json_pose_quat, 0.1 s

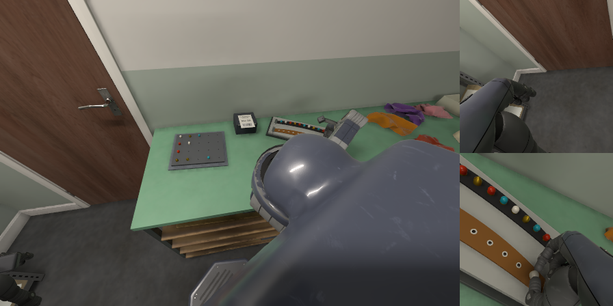R 83 -849 28, 0 0 -100, 32 -95 0, 2, tips 17 34 106, 19 57 107, 7 45 63, -10 43 56, -22 42 51. L 442 219 150, 0 0 -100, -100 0 0, 96, tips 15 12 123, 21 -106 124, 4 -106 125, -13 -107 122, -28 -104 102. Base. Head -50 48. Camera 82 -61 598, 43 -51 -75, -76 -65 0
{"right": {"position": [0.083, -0.849, 0.028], "rotation": [0.002, -0.987, -0.163, 0.001], "gripper": 0.002, "thumb": [0.017, 0.034, 0.106], "index": [0.019, 0.057, 0.107], "middle": [0.007, 0.045, 0.063], "ring": [-0.010, 0.043, 0.056], "little": [-0.022, 0.042, 0.051]}, "left": {"position": [0.442, 0.219, 0.150], "rotation": [0.001, 0.707, -0.707, -0.001], "gripper": 0.096, "thumb": [0.015, 0.012, 0.123], "index": [0.021, -0.106, 0.124], "middle": [0.004, -0.106, 0.125], "ring": [-0.013, -0.107, 0.122], "little": [-0.028, -0.104, 0.102]}, "base": [0.000, 0.000, 0.000], "head": [-0.867, 0.841]}

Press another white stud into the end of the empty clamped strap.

{"right": {"position": [0.084, -0.849, 0.025], "rotation": [0.003, -0.987, -0.163, 0.001], "gripper": 0.000, "thumb": [0.019, 0.048, 0.098], "index": [0.021, 0.045, 0.100], "middle": [0.007, 0.045, 0.064], "ring": [-0.010, 0.042, 0.058], "little": [-0.021, 0.041, 0.053]}, "left": {"rotation": [0.000, 0.707, -0.707, 0.000]}, "head": [-0.865, 0.841]}
